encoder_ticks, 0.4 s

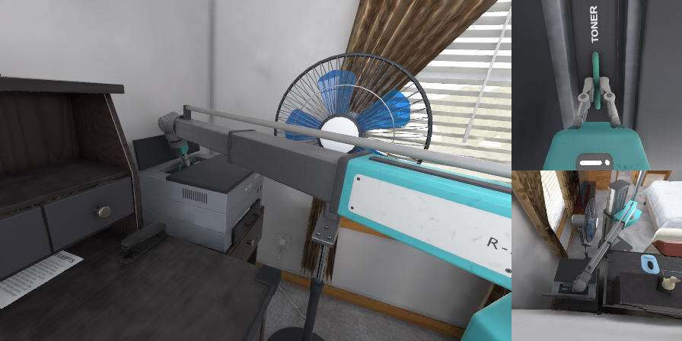R joints 71 271 288 -23 -79 66, 322 -1043 128, -30 -30 -90, -71 70 1, 7. Torso joints 565. Camera 467 -45 437, -41 -86 -31, -91 41 7
2860,271,288,1786,1147,2793,7,565

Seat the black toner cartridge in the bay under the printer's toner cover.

2859,271,288,1782,1148,2795,0,552
